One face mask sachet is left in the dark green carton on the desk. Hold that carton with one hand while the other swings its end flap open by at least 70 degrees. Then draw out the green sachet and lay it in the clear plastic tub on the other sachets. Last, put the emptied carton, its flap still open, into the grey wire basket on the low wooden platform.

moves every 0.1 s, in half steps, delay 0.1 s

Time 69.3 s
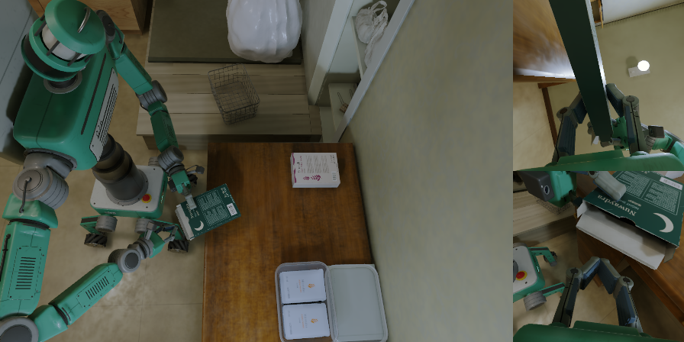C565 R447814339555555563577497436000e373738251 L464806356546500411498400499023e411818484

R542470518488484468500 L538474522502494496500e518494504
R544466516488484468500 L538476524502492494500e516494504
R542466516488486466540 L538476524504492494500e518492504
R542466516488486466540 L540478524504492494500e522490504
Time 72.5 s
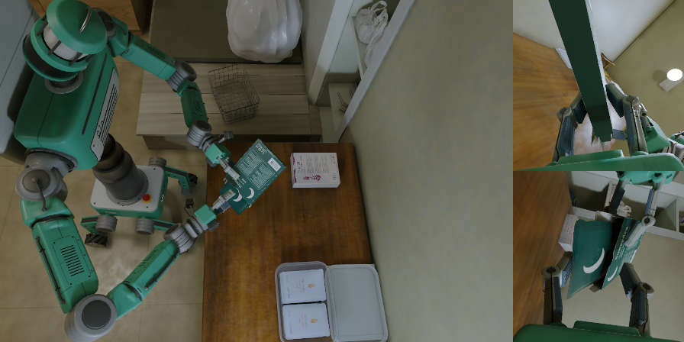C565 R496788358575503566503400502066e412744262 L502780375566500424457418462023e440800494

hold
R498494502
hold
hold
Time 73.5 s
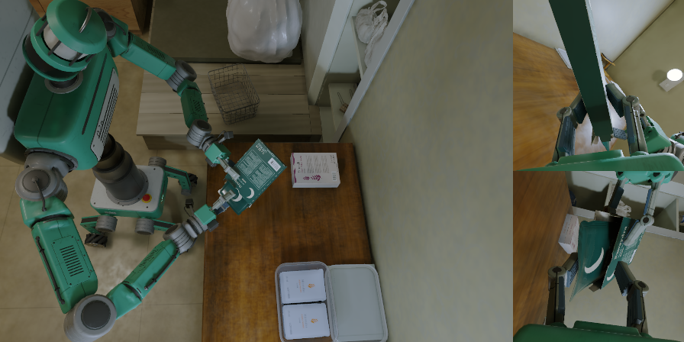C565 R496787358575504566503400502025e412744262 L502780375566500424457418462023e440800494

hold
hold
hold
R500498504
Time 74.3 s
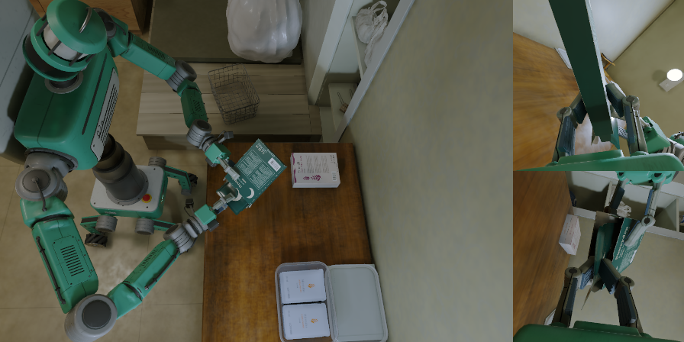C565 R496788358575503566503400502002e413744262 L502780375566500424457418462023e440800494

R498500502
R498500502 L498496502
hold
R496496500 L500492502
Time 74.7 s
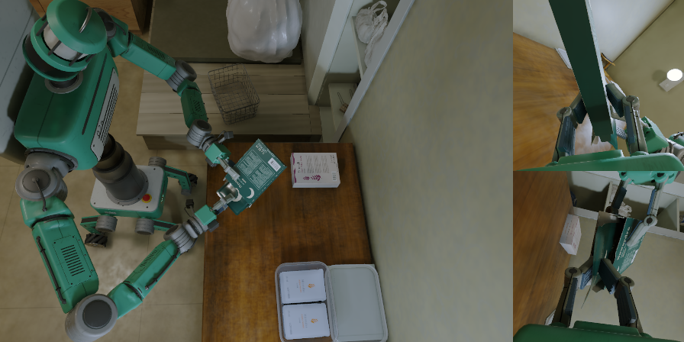C565 R496789358575503566503400502002e413744262 L502780375566500424457418462023e440800494

R492494496 L504484504
R484492492 L510474506
R478490486 L514462508
R474488480 L518452514e528470504
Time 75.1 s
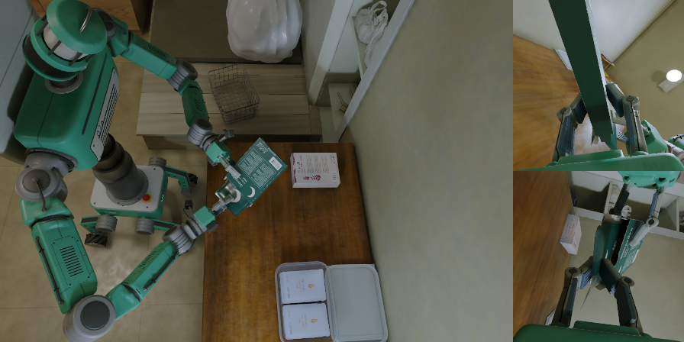C565 R494788356575504566503400502002e410744261 L503777375566500424457418462023e444796495

R470486476 L520444518e530466510
R466486474 L522440522
R464486474 L522438524
R466486474 L522442524
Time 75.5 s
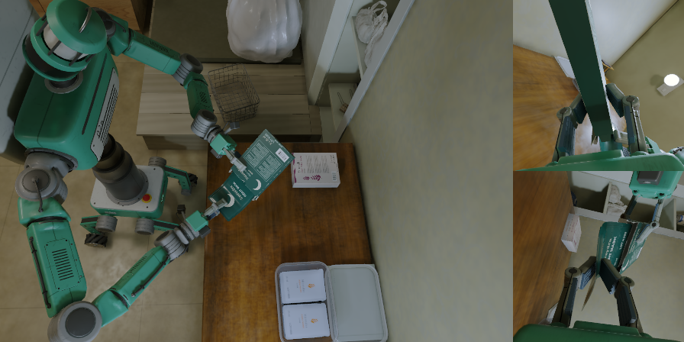C565 R488786351575504566503400502002e401742257 L508766379566500424457418462023e450788498

R468484476 L522446524
R476488482 L516460520
L506478510e506490500
L500492504500498498500
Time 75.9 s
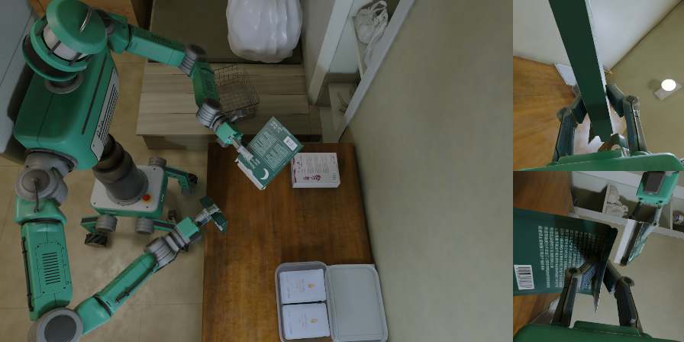C565 R482784346575504566503400502002e394740254 L512757382565500424457418462023e455782501

hold
hold
hold
hold
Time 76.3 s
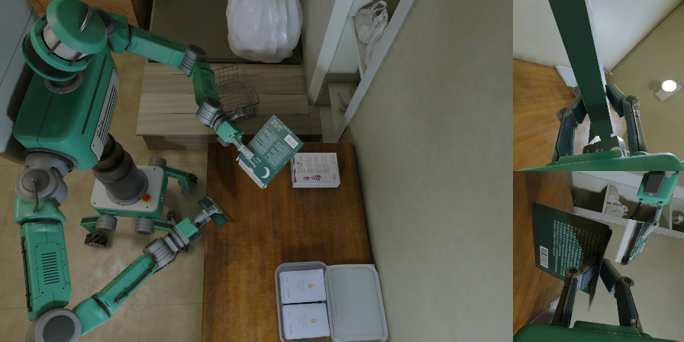C565 R483784346575503566503400502002e394740254 L512756383566500425457418462023e454783501

hold
hold
hold
hold
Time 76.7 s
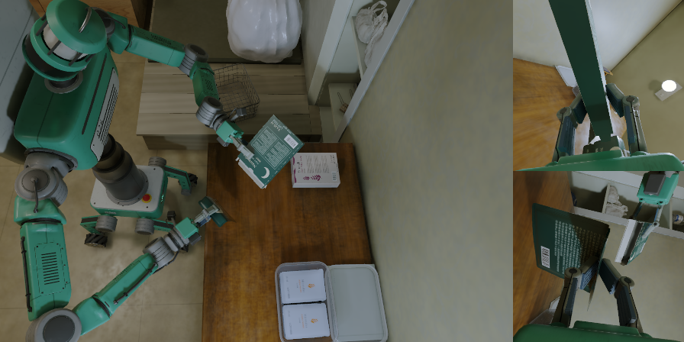C565 R483784346575504566503400502002e394740254 L512756382566500425457418462023e454783501

hold
hold
hold
R510476488498508502500 L505506546498494508500
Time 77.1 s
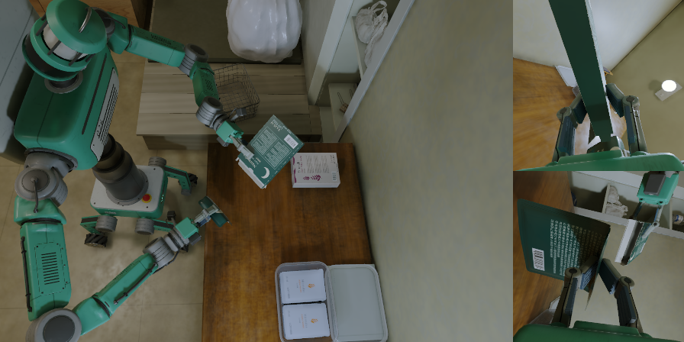C565 R483784346575504566503400502002e394740254 L512757382566500425457418462023e454783501

R526456474496516506500 L509516592496486514500
R538446462496520508500 L513520618494482518500e467516574
R545452451496520508500 L513520616494480518500e463516568
R559468437496520508500 L513522614494480518500e463510568
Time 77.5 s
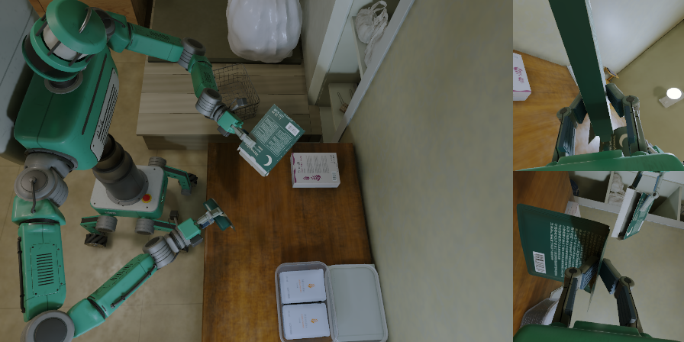C565 R489777339581508558507400504002e390736253 L515760400573505431469413461023e448785515

R569482425496520508500 L513520614494480516500e463504568
R573490421498518506500 L513520612494482516500e463498568
R573490421498518506500 L515520612494482518500
R573492421496518508500 L513520614494480518500e469470576
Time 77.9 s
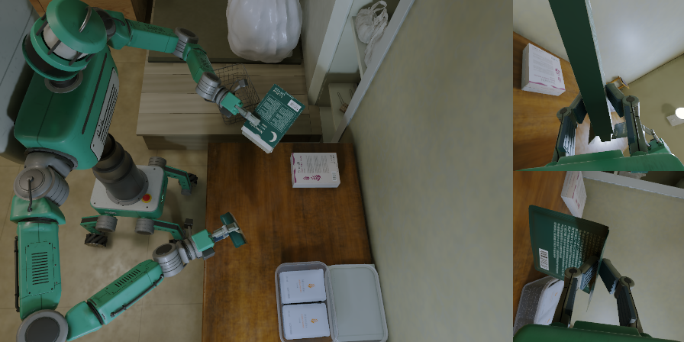C565 R503774324587514546513401504002e392734254 L517765423580512441486409461023e440784530

R573492421496518508500 L513520614494480518500e473452580
R573492421496518506500 L513520614496480518500e471448578
R571492421496518506500 L511520612496482518500e467452570
R571492421496518508500 L507522612494480516500e463446570
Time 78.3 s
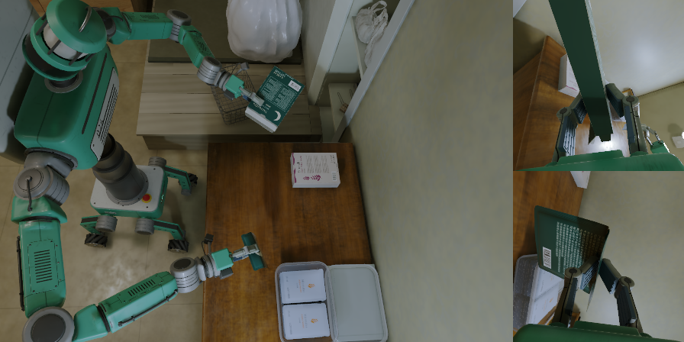C565 R519773307592519535519402505002e398732255 L520770446585521452503407464023e433775547

R573492421496520508500 L505522614494480516500e459448564
R573492421496520506500 L499520614494480516500
R573492421496518506500 L495522612494480518500e455448555
R571492421498518506500 L491522612494478516500
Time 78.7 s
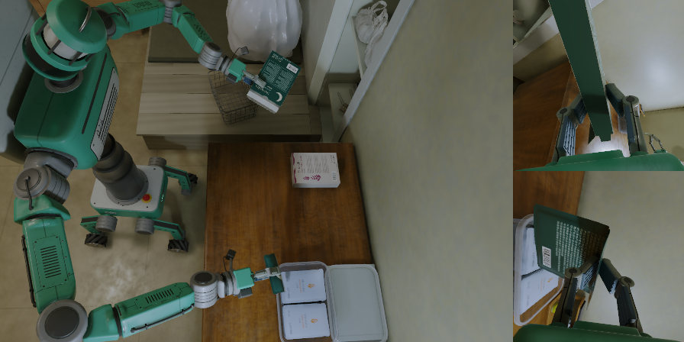C565 R535772290594525523524403504002e407728259 L521775470588530464519407470023e423764560

R571492421498518506500 L487522612496478516500
R571496431496516506500 L483524612496478516500
R571498445496514506500 L479524612494478516500
R570502465498510504500 L477524610494476516500
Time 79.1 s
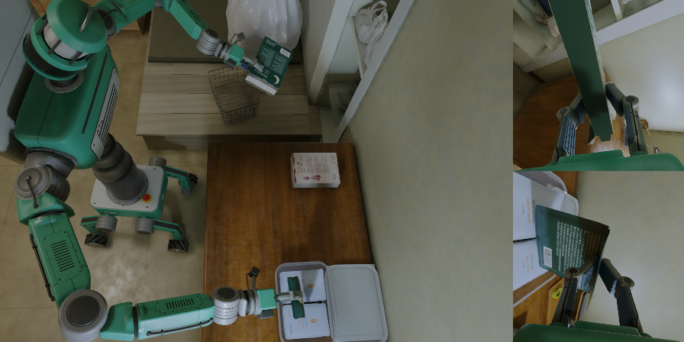C565 R550771275595529512529404503002e419729265 L519780493589539476534409477023e411753569

R564506481498506502500 L475524610494476516500
R556510493 L475524610496476516500
R550508501 L475524610496478516500
R546508505500502500500 L475528608494478516500
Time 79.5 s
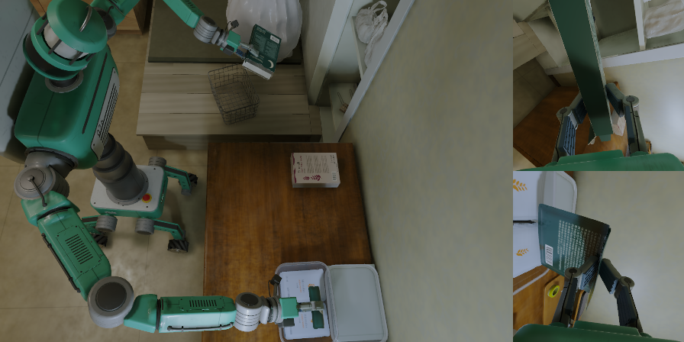C565 R563773271595531508531405503002e430736273 L514786516587549490547413487023e401743575

R542508506 L475530600494478514500
R524504504 L485520564498486508500
R506502502 L492506522500494504500
hold
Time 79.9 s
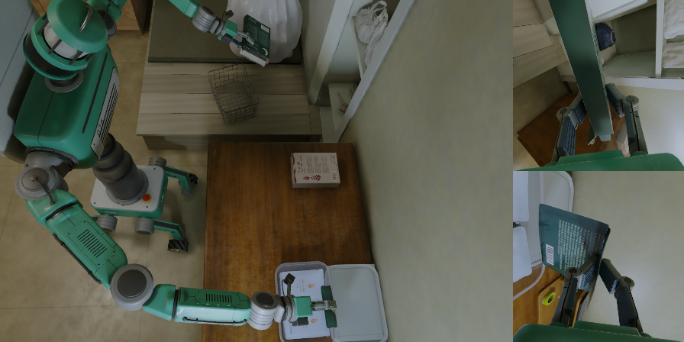C565 R571774271595531507531405503002e436741280 L511791533583555498555417496023e395737576

L498494496
hold
hold
R496494500 L498496498
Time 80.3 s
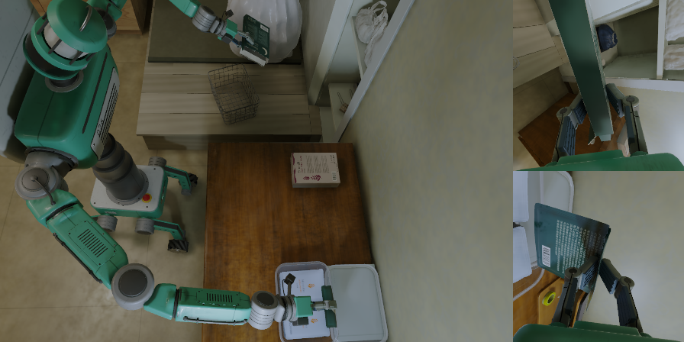C565 R571775272595531508531405503002e436741280 L511791533583556498556417497023e395738576

hold
R496496498
L498496498
R496496500
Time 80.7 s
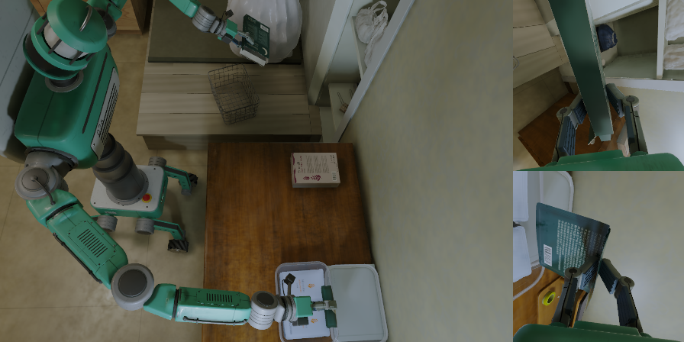C565 R571775271595531508531405503002e436741280 L511791532583556498556417496023e396738576

hold
hold
hold
hold
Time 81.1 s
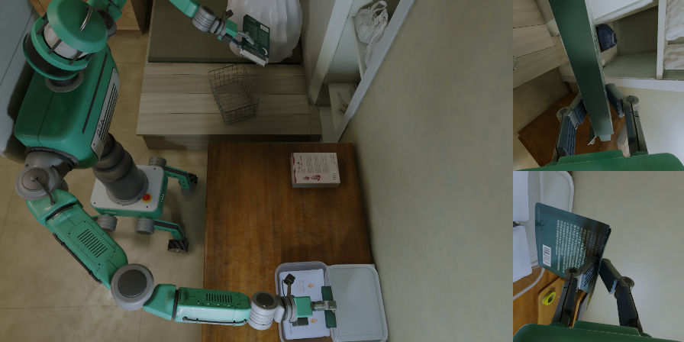C565 R570774271595531508531405503002e436741280 L511791532583556498556417496023e396738576

hold
hold
hold
hold
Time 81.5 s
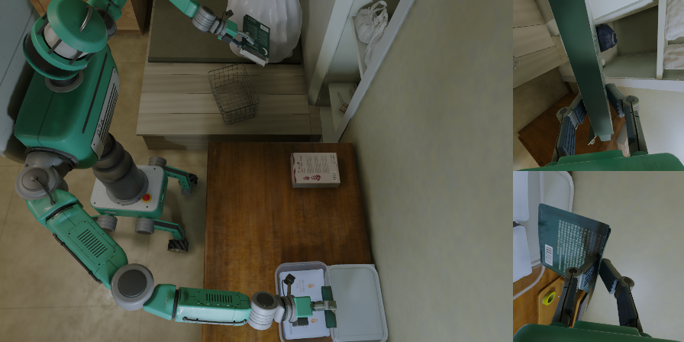C565 R570774271595531508531405503002e436741280 L511791532583556498556417496023e396738576

hold
hold
hold
R494512502 L488524536498492506500
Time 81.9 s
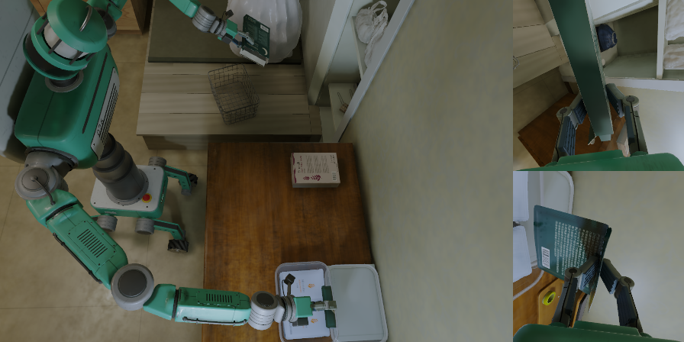C565 R571774271595531508531405503002e436741280 L511791532583556498556417496023e396738576

R490528502500500504500 L481552572496482512500
R478538502498500512500 L477574584496480514500
R466534500498500518500 L477582570496480516500
R456532496498500524500 L479592556496482516500
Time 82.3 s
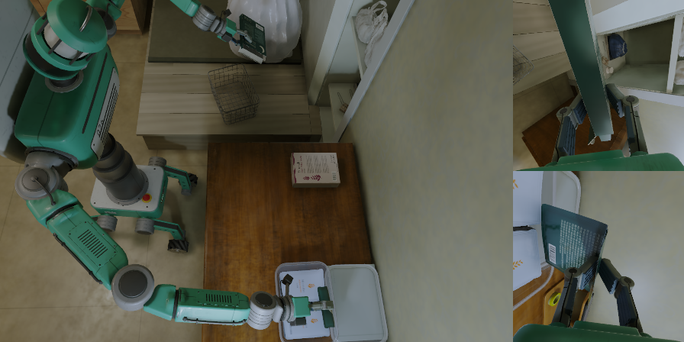C565 R568781272593536507536407503002e435739278 L507803545578562506562422505023e394737576

R452534495498500528500 L482592542498486512500
R452534495498500530500 L488560524500492508500
R454534495498500528500
R458534494498500524500 L496496498500498500500
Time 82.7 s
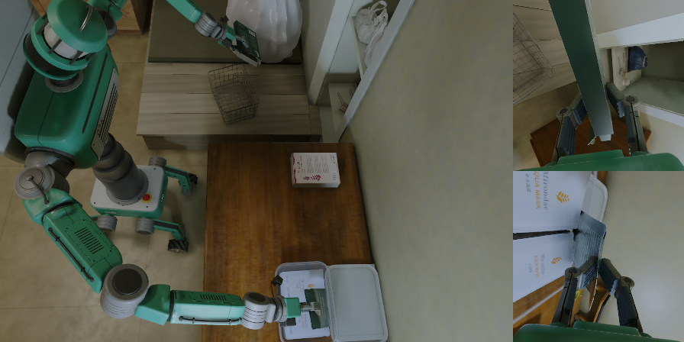C565 R559789271584553507553415504002e433728276 L505819553572568511567427512023e396741576

R462536496498500522500
R464538498498500522500
R466536496498500522500
R466536496498500522500
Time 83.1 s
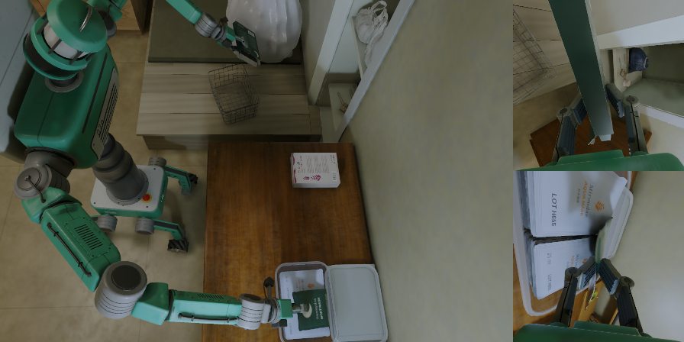C565 R551797270575566506566425506002e434725277 L504818553572568511567427512023e396741576

R468532498498500520500
R478520500498500512500
hold
L498496500
